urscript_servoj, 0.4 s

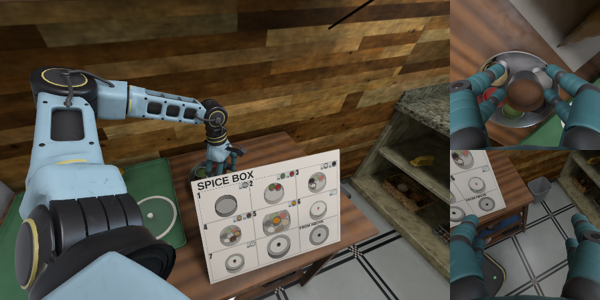R joints 9 55 6 142 -112 80 -82, 442 -199 296, 60 43 -67, 61 -80 4, 112, tips 19 -66 131, 19 66 131, -19 66 131, -19 -66 131. L joints -38 105 20 108 -77 63 -144, 419 373 134, 3 -15 -99, -97 -26 1, 50, tips 19 33 131, 19 -33 131, -19 -34 131, -19 34 131. Torso joints 729. Base. Head 45 42. Camera 112 59 636, 52 52 -67, 71 -71 0
servoj([0.1638, 0.9571, 0.1010, 2.4724, -1.9526, 1.3953, -1.4294]) # right
rq_move(0) # right
set_thumb([0.019, -0.066, 0.131]) # right
set_index([0.019, 0.066, 0.131]) # right
set_middle([-0.019, 0.066, 0.131]) # right
set_ring([-0.019, -0.066, 0.131]) # right
servoj([-0.6633, 1.8250, 0.3447, 1.8931, -1.3401, 1.1011, -2.5107]) # left
rq_move(142) # left
set_thumb([0.019, 0.033, 0.131]) # left
set_index([0.019, -0.033, 0.131]) # left
set_middle([-0.019, -0.034, 0.131]) # left
set_ring([-0.019, 0.034, 0.131]) # left
set_torso([0.729])
set_base([0.000, 0.000, 0.0000])
set_head([0.7847, 0.7345])

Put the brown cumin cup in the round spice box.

servoj([0.1605, 0.9563, 0.1062, 2.4733, -1.9493, 1.3954, -1.4314]) # right
servoj([-0.7710, 1.9318, 0.3961, 1.8534, -1.2406, 1.0324, -2.7014]) # left
rq_move(141) # left
set_middle([-0.019, -0.021, 0.129]) # left
set_ring([-0.019, 0.021, 0.129]) # left
